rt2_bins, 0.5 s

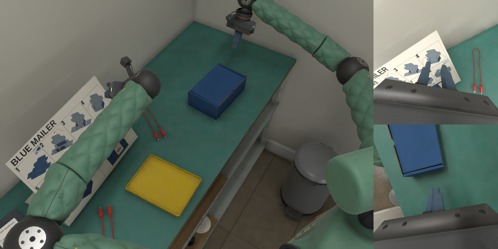R 900 -411 153, -7 27 -96, 97 26 0, 0. L 846 212 275, 73 20 -65, -17 -87 -46, 26. Base. Camera 36 543 1127, 50 -40 -77, -62 -79 1

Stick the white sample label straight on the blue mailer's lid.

0 128 128 128 128 128 128 255 107 220 131 171 123 102 188 128 128 128
